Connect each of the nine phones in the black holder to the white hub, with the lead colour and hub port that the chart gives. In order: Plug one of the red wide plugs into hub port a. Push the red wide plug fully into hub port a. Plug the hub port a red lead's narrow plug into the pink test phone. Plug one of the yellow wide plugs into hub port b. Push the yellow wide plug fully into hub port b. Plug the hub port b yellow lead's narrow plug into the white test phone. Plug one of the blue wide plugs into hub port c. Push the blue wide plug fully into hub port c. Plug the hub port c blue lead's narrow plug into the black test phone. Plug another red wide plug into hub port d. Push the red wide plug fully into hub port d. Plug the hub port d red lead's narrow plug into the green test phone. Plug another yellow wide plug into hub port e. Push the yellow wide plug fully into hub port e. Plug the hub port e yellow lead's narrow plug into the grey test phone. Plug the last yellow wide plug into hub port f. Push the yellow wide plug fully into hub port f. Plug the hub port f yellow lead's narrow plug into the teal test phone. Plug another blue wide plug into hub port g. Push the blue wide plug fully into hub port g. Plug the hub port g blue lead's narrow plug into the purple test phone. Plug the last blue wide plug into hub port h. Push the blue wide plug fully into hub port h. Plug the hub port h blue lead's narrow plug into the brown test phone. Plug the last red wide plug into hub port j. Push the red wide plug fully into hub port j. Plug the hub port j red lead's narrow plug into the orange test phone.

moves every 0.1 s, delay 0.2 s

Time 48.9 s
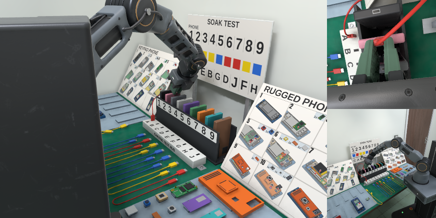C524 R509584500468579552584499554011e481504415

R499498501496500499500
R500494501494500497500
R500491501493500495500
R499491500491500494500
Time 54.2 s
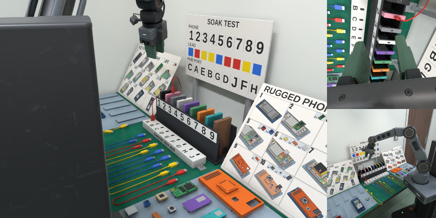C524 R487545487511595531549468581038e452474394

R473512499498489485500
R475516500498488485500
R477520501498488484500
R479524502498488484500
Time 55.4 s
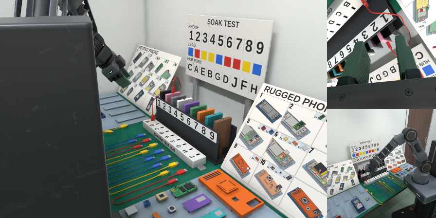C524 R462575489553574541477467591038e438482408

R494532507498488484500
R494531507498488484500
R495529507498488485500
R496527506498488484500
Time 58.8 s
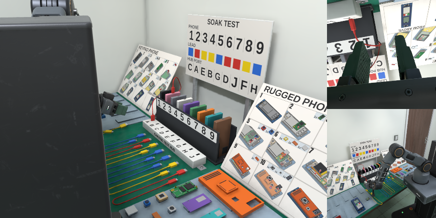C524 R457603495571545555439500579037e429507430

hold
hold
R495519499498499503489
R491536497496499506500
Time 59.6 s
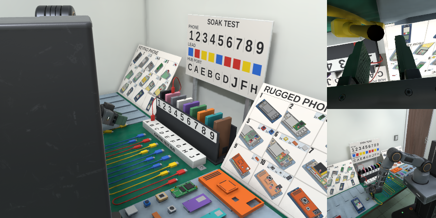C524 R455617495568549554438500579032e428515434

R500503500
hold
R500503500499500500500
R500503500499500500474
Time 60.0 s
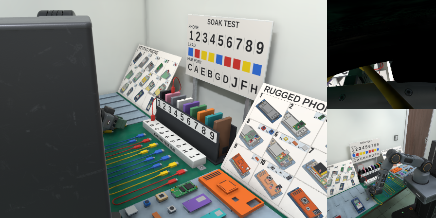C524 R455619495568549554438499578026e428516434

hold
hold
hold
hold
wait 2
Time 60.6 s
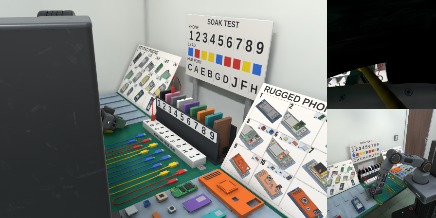C524 R455619495568549555438499578017e427517434

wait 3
R501501499499500500510
R500498500499500500521
R500488500
R500475500500500499500
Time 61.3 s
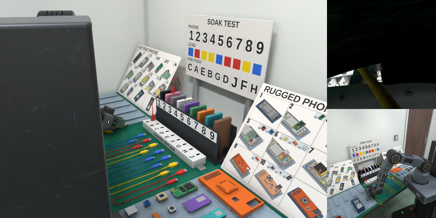C524 R455619495567550555437499578017e428516434

R502461500502500497500
R504457501503501496500
R506477502503501496500
R506501503503500496500
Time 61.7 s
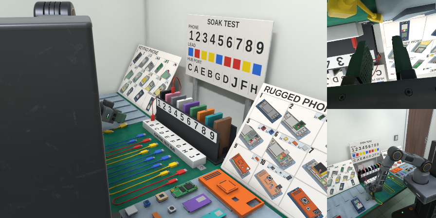C524 R455607495569547555437500578038e428506429

R504510503
hold
hold
R496520498497500503489
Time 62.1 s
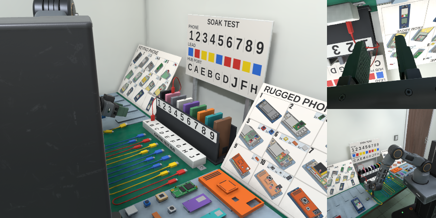C524 R457605496571542557438500578038e429508431

R493538497495499506500
R494536497496499505500
R498523498498500503500
R500513499
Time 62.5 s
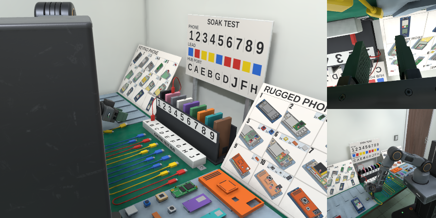C524 R455616495568549555437500578028e428515434

R500508500
hold
R500505500499499500474
hold
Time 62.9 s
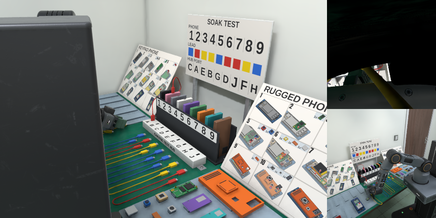C524 R455619495568549555437499578026e428517435

hold
hold
hold
hold
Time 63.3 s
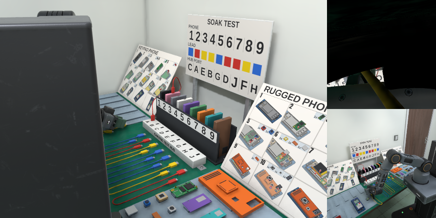C524 R454619496567549556437499577017e427517435

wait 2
R501503498498501500510
R500498499498501500521
R500488499
R501475500500500499500
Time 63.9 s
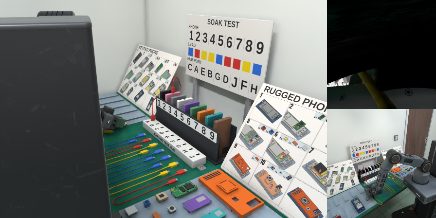C524 R454619496567549555437500578017e427517434

R502461500502500498500
R504457501503500496500
R506476502503500496500
R506501503503500496500
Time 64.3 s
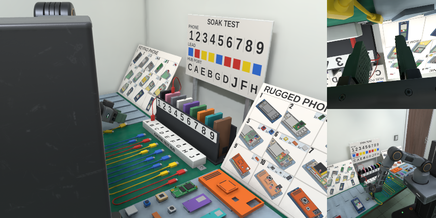C524 R455607496568547556437499578038e428506429

R504510503
hold
hold
R496520498497499503489
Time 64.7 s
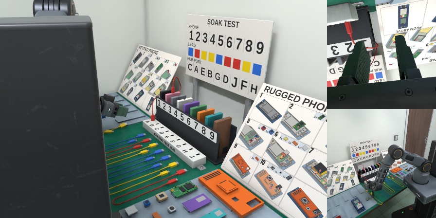C524 R457605497570542557437500578038e429508431

R493537496495498506500
R494536497496498505500
R497523498498498503500
R500513499499499501500
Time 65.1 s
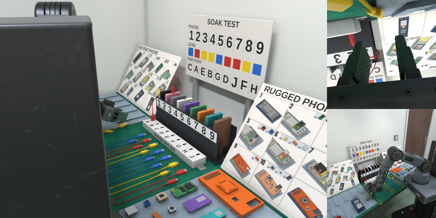C524 R455615496567548556436500577038e428514434

R500507500
R500505501499500500474
hold
hold
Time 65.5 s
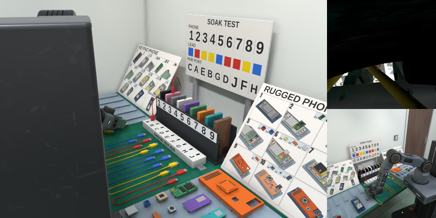C524 R454619496566549557435500576019e428516434

R503505497
hold
hold
R502499497
R503494494
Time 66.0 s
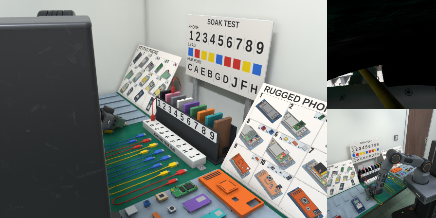C524 R454619496565549557434499576017e428516434

R509494487500500500500
R514497479
R513504482
R507507490500500500512
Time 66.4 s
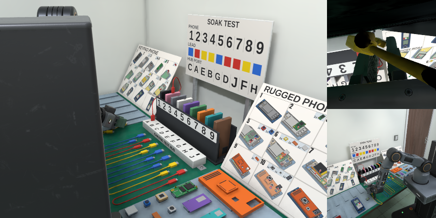C524 R458617491566550557435500576017e430513433

R503507496
hold
hold
hold
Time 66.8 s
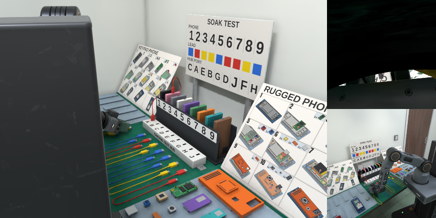C524 R460619488565550557435500576029e431514434

hold
R500501501500506500500
R500502502500511500500
R499502502500510500497
R500502501500506500500
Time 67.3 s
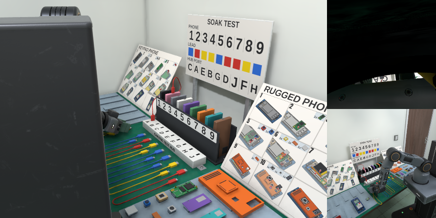C524 R460620488570550551441500581029e430515434

R500502501500503501500
R500503500500502501500
R500503501500501500473
hold
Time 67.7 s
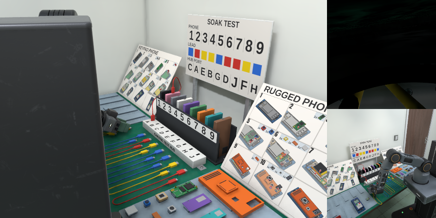C524 R460620488573550547446500584026e429516434

hold
hold
hold
hold
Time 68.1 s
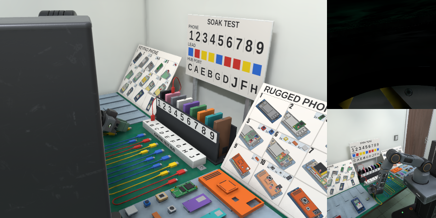C524 R460620489574549546446501584015e429516435

hold
R500490499
R500476498
R499458497
R498449496
R497444496
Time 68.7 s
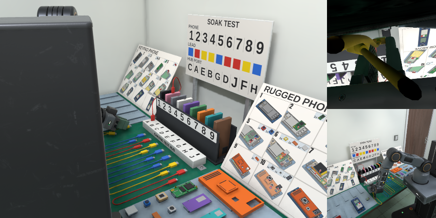C524 R460613488573550547446500584015e429508431

R498443496
R497443495
R497444495
R496444495
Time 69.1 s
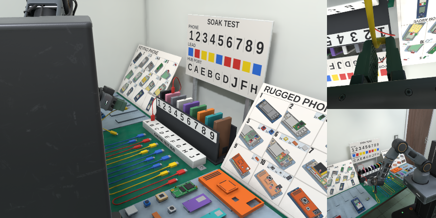C524 R458587486573550547446500584015e430490418

R496444495
R496444494
R497444494
R498444494
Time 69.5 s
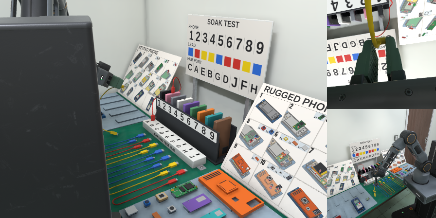C524 R457566484573550547446500584015e432478402

R500445494
R502444494
R505444494
R508445494
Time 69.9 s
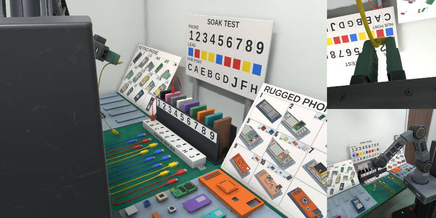C524 R456543481573550547446500584015e435471387

R510445494
R513445494
R517450494500500501500
R522470496501501503500
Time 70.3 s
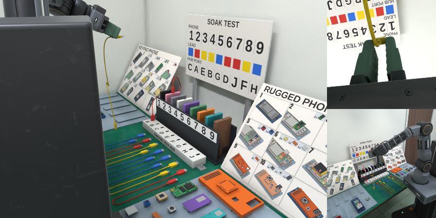C524 R460516478573550547446500584015e438468375

R524493498502503505500
R519512500503505510500
R512522501504507515500
R508527502504508517500
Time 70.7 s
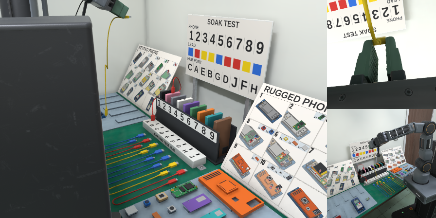C524 R469511477570555545449494586015e439467372

R506529503504509517500
R505530503504509517500
R504530503504508518500
R503529503504508518500
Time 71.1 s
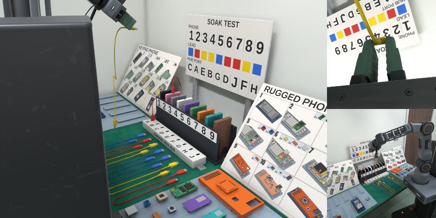C524 R472523479560569540464478591015e440468376

R502529503504509517500
R500530503504509517500
R499531503503509517500
R497532503503509517500
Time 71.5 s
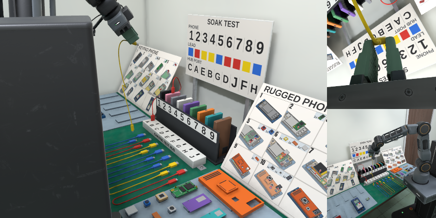C524 R473535480546580538483466593015e442469381

R496532504503509518500
R495532504503509518500
R495532505503509517500
R496533505503510516500
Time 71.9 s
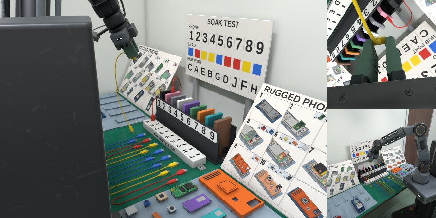C524 R471549481529589536505461592015e444471387

R497534505503510517500
R498535505503510517500
R499535505502511516500
R500536506502512516500
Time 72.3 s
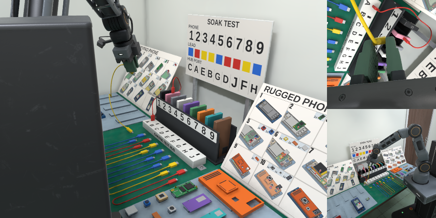C524 R470561483514592536526461589015e448474394

R501536507502512516500
R504536506503512515500
R507536505503513514500
R512535502502513514500
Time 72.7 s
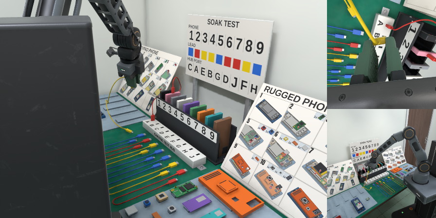C524 R470577486499593537549468581015e453480404

R517534501502514514500
R523532499503514514500
R527531496504514513500
R531529495504514511500
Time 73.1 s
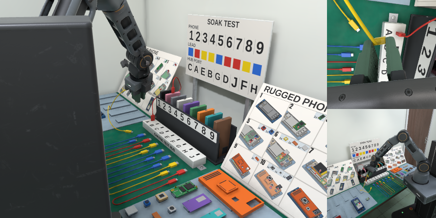C524 R476591487488590541569478569015e461488411

R531528495503512509500
R527525498502507505500
R521521500
R511512500
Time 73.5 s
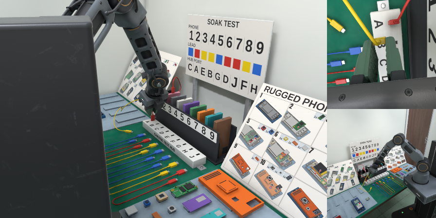C524 R488604485482586548583487554015e472496415

hold
R500499500
hold
hold
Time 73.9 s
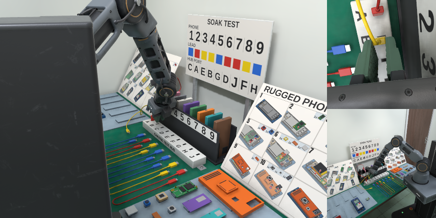C524 R493608485483586548584487553015e474499416

hold
R500504500
R500507501
R501508501
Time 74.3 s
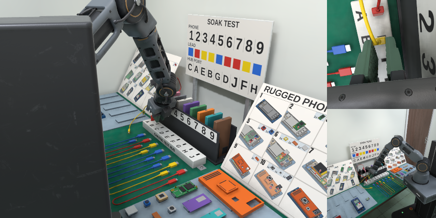C524 R493608485483586548584487553015e474499416

R500505500
R499504500
R498504501
R499504500
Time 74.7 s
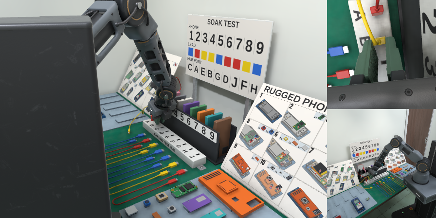C524 R493611486483586548584487553015e474501417

R500506500
R500508500
R499509499
hold
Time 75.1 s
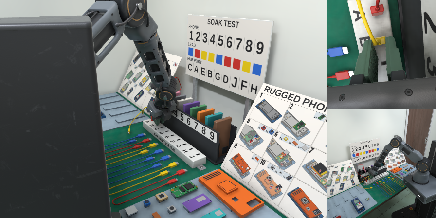C524 R493612486483586549584486553015e475502418

hold
hold
R498504499
R498502499498500500510
R498501499498500500508
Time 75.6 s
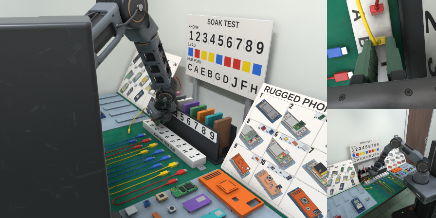C524 R493612486483585549584486553015e475502418

hold
hold
hold
R500500500
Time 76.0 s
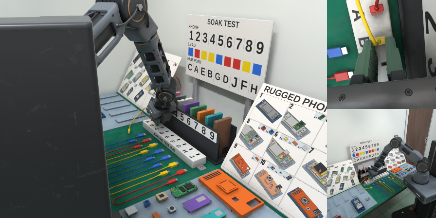C524 R493612486483586548584487553020e475502418

R500498501
R496491506502500497500
R492483512504500493500
R491482513504500494500
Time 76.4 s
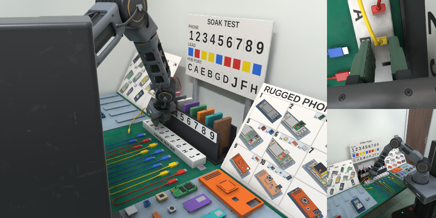C524 R492612486483586548584487553023e474501418

R493486511502500498486
hold
R500499502
R502502500
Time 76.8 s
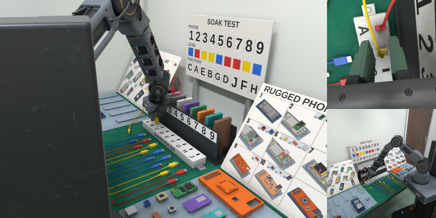C524 R489605491488585552583479552023e470498417

R503503501
R502504501
R502506501
R501508501
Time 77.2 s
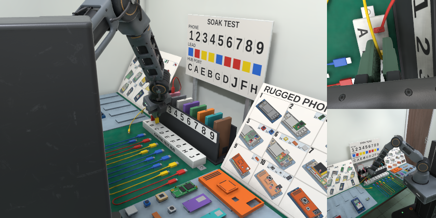C524 R490606491488585552583479552008e470499418

R501511501
R501513502
R500511502
hold
